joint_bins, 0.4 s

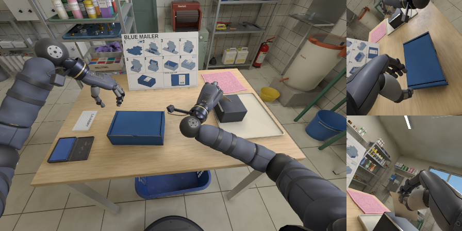R joints 40 27 -61 109 -53 -100 74, 596 -211 158, 70 -54 -47, 37 -29 88, 0, tips 15 41 123, 24 51 125, 6 52 125, -10 42 56, -22 41 51. L joints 60 38 -35 90 85 -97 -38, 550 204 159, -1 8 -100, -22 97 8, 41, tips 15 -19 124, 21 -75 125, 4 -75 125, -12 -75 121, -28 -77 109. Torso joints 674. Base. Camera 129 -7 534, 67 -5 -74, -8 -100 0

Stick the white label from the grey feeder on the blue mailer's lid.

123 131 119 163 135 153 138 0 128 128 128 128 128 128 128 128 128 128 130 127 128 128 128 129 128 128 128 128 128 129 108 128 128 128 128 128 128 128 128 128 128 128 128 128 128 128 127 128 128 128
